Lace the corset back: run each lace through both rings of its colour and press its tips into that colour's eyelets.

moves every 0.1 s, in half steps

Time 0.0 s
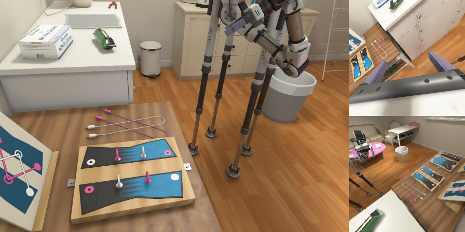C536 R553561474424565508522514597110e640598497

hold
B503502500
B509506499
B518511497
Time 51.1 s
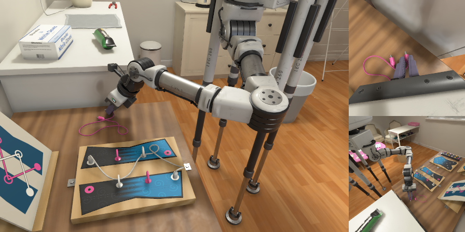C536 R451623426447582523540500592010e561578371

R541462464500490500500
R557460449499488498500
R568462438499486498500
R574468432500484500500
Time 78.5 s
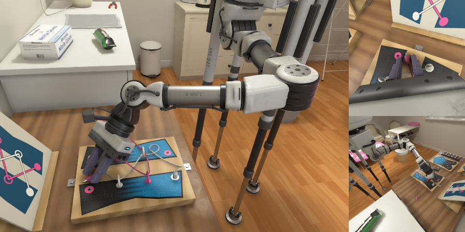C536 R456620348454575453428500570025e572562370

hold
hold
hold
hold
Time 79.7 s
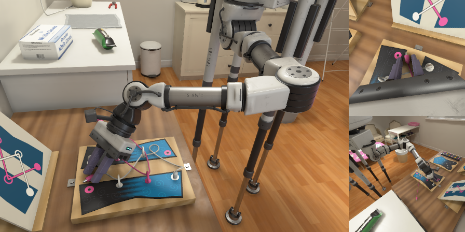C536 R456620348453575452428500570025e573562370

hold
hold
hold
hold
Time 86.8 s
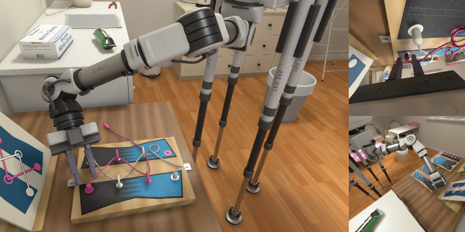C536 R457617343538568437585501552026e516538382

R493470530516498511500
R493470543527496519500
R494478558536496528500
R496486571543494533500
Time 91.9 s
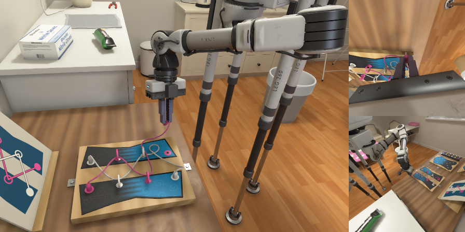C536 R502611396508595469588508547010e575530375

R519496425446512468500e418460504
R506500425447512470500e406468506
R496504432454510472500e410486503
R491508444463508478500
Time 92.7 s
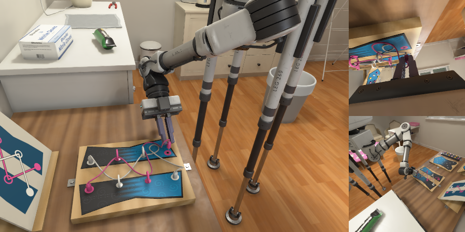C536 R504613375526563427594500534010e550525376

hold
hold
hold
R500506500
R499512498
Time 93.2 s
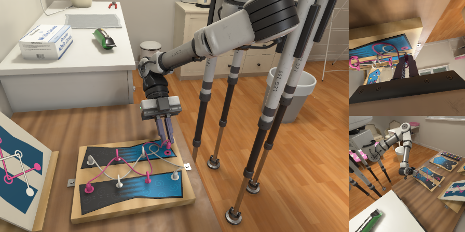C536 R504614374526563427594500534010e549525375

R499516498
R500516500
R500514500
R500510500
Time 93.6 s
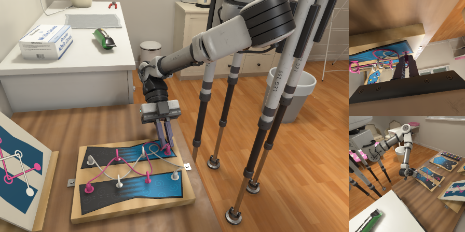C536 R504617374526563427594500534011e548528375

hold
hold
hold
R502512499
R502518499
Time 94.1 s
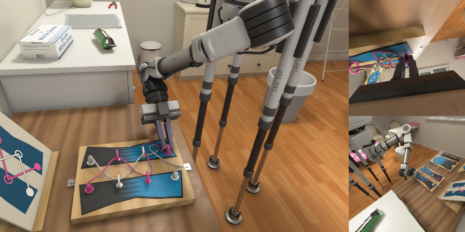C536 R504618374526562426594500534011e547528375

R500524500
R500530500
hold
hold
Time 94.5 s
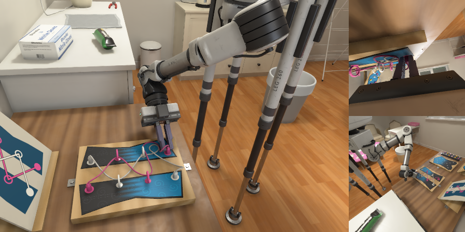C536 R504619375527561425594500534011e545530374

R500518497
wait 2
R500510497
R500502497
hold
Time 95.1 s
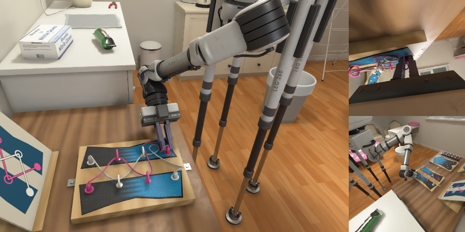C536 R504619375527562426594500534011e546530374

R500500497
hold
hold
R500500497498500501529
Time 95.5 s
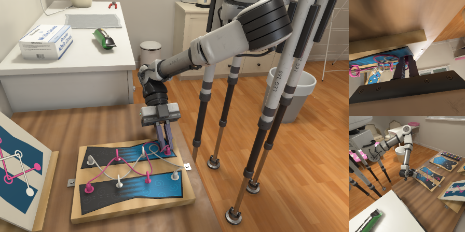C536 R504619375526563427594500534011e547529374

hold
hold
R500500497500500500500
hold
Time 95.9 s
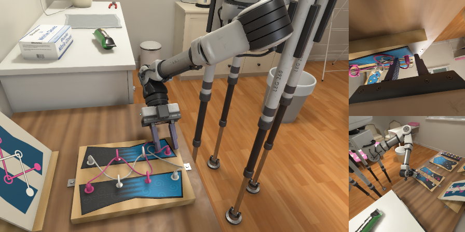C536 R504619374526563427594500534040e547529374

hold
R500498503
R498492507
R496478511
R491462514
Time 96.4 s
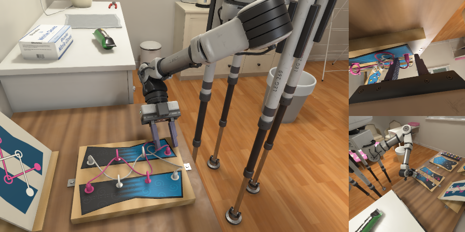C536 R503617375526563427594500534040e547528375

R486442515
R484422512
R484414509e517450520
R485418506e519458518
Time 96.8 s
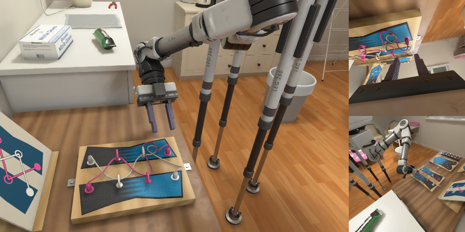C536 R500602378526563427594500534040e549518378

R487434502e518474511
R490454500e516502498
R496474498e514514492
R499490498e506510495
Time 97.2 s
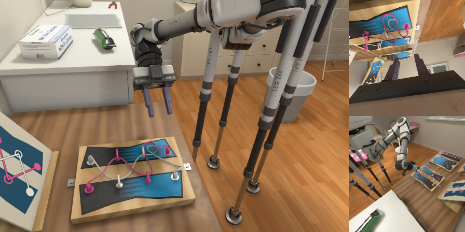C536 R498591378526563427594500534040e553517379

hold
hold
hold
hold
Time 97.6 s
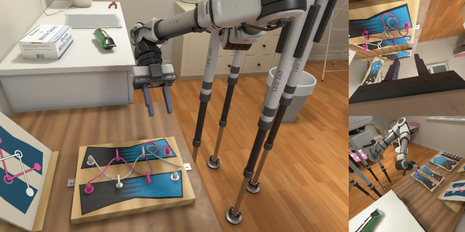C536 R498591378526563427594500534040e553517379

hold
hold
hold
hold
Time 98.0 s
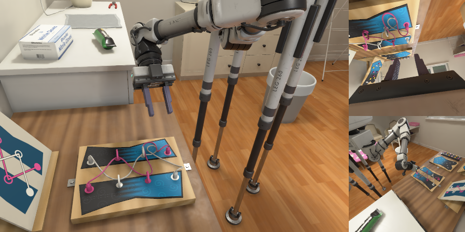C536 R498591378526563427594500534040e553517379

done
